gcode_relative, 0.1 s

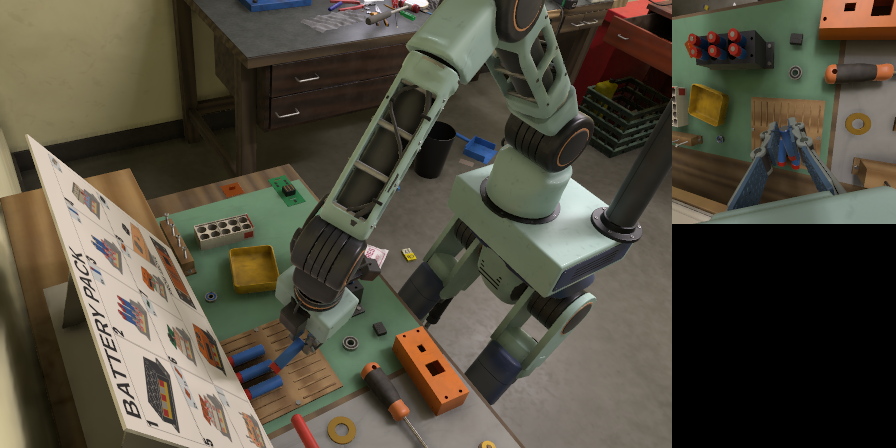R 503 40 88, -10 -27 -96, -30 93 -22, 17. Base. Camera 790 469 795, -44 -60 -67, -85 51 11

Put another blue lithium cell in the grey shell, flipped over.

G91 G1 X-10.8 Y-11.7 Z6.3 A-4.3 B4.7 C4.3 S9.3
